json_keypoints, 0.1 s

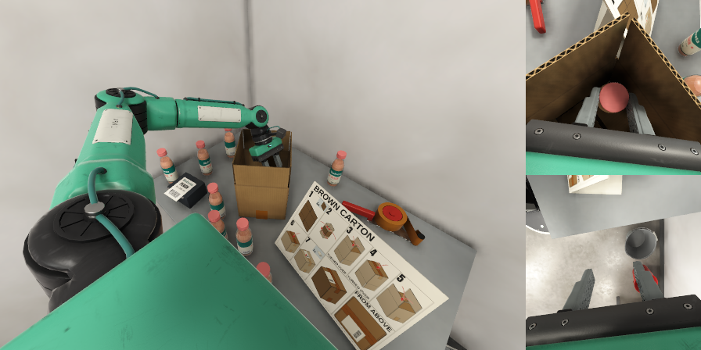R 482 -259 380, 1 1 -100, 100 -1 1, 55. L 551 415 229, -5 -53 -85, -99 11 -1, 37. Base. Head 44 46. Camera 114 58 800, 50 48 -72, 69 -72 0
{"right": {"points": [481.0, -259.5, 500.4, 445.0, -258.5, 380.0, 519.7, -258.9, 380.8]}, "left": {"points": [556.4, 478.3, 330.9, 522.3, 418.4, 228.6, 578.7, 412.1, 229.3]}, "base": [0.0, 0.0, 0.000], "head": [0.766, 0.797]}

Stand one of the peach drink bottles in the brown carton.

{"right": {"points": [480.9, -259.8, 500.3, 444.9, -258.8, 379.9, 519.5, -259.2, 380.8]}, "left": {"points": [554.9, 468.8, 302.2, 525.6, 408.6, 199.8, 572.1, 403.4, 200.3]}, "base": [-0.1, -0.1, 0.000], "head": [0.764, 0.797]}
